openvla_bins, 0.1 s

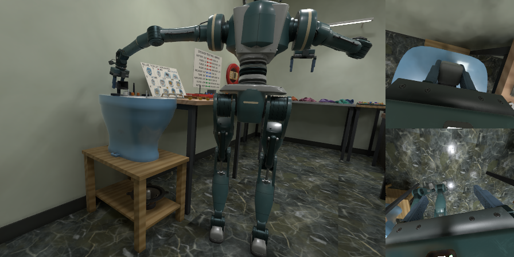R 690 -371 1230, -5 98 17, 96 10 -26, 110. L -500 -277 1284, -31 88 36, 59 -12 80, 41. Base. Camera 846, 5 -98 -18

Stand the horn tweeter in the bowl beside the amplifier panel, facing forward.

128 128 128 128 128 128 255 128 128 128 128 128 128 120 128 128 128
